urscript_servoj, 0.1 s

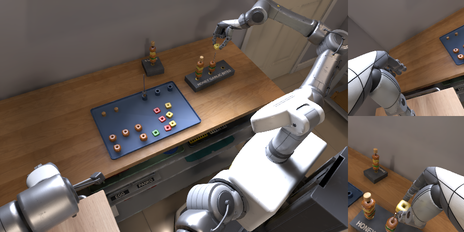R joints 56 99 -44 100 -73 57 -152, 572 -384 210, 1 34 -94, 100 -5 -1, 12, tips 15 30 134, 16 70 136, 7 48 71, -11 45 64. L joints 124 128 -86 108 -75 90 -172, 360 504 324, 0 0 -100, -100 0 0, 104, tips 9 10 133, 25 -112 135, 6 -113 135, -11 -113 131. Torso joints 555. Camera 33 485 967, 39 -45 -80, -69 -72 6
servoj([0.9794, 1.7338, -0.7625, 1.7483, -1.2820, 0.9916, -2.6446]) # right
rq_move(225) # right
set_thumb([0.015, 0.030, 0.134]) # right
set_index([0.016, 0.070, 0.136]) # right
set_middle([0.007, 0.048, 0.071]) # right
set_ring([-0.011, 0.045, 0.064]) # right
servoj([2.1572, 2.2392, -1.4973, 1.8895, -1.3056, 1.5712, -3.0073]) # left
rq_move(0) # left
set_thumb([0.009, 0.010, 0.133]) # left
set_index([0.025, -0.112, 0.135]) # left
set_middle([0.006, -0.113, 0.135]) # left
set_ring([-0.011, -0.113, 0.131]) # left
set_torso([0.555])

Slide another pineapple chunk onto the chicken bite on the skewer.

servoj([0.9762, 1.7378, -0.7628, 1.7654, -1.2880, 0.9840, -2.6298]) # right
rq_move(255) # right
set_thumb([0.014, 0.036, 0.132]) # right
set_index([0.017, 0.064, 0.134]) # right
set_middle([0.007, 0.048, 0.072]) # right
set_ring([-0.010, 0.044, 0.065]) # right
